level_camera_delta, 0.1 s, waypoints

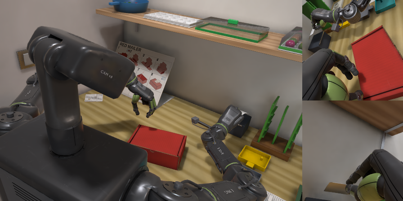R 398 563 911, 50 36 79, 43 -89 13, 0, tips 13 40 124, 17 49 125, 7 45 62, -10 43 56, -22 42 51. L -3 556 854, 0 100 0, -99 0 15, 29, tips 15 -25 124, 23 -69 125, 7 -68 125, -10 -40 66, -22 -39 59. Base. Camera 715, 3 50 87, 100 -6 0

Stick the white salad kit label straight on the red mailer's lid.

R491490489511500493500t506516494i503486494m500500500r500499500l500500500 L500500500500498500501t500500500i500500500m500500500r500500500l500500499 B499500500
